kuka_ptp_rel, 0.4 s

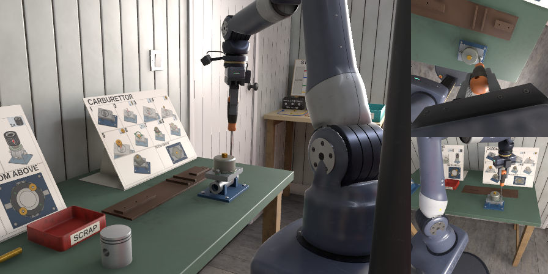R joints 27 24 78 2 77 -69, 461 -199 238, 3 1 -100, 66 -75 1, 31. Torso joints 480. Base. Camera -160 664 382, 63 -75 -21, -77 -64 0

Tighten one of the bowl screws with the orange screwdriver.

PTP_REL {A1 -0.73, A2 -0.63, A3 0.88, A4 -1.18, A5 -1.16, A6 47.08}
GRIP(21.8)
